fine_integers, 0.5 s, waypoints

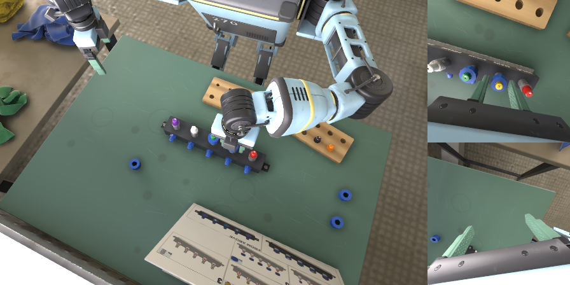R 421 -335 991, 0 0 -100, -93 -37 0, 110. L 550 113 923, 0 0 -100, 4 100 0, 41. Base. Camera 819 156 1628, -34 -13 -93, -32 95 -1
42062,-33463,99145,-25932,17676,-3,11000,55047,11297,92311,-633,-31391,-42,4150,0,0,0

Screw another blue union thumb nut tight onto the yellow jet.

42047,-33466,99147,-25936,17676,7,11000,55047,11285,92272,15895,-27114,-78,4150,-4,-2,1
